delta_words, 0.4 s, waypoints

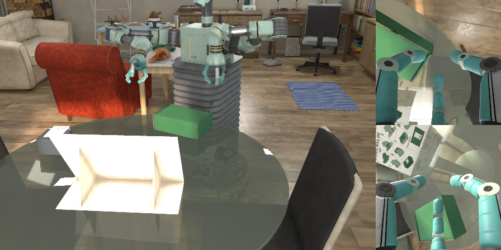R -279 531 1737, -14 53 -84, 9 85 52, 44, tips 0 -30 146, 26 15 147, -26 15 146. L 126 543 1698, 0 100 0, 83 0 56, 44, tips 0 30 147, 26 -15 147, -26 -15 146. Base. Camera 762, -1 41 91, 100 2 0

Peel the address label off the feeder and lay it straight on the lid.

R left 2 away 1 tipaway 0 open 1t500501500i500500500m500500500 L left 2 away 1 tipaway 0 open 1i500500500m500500500 B558401523
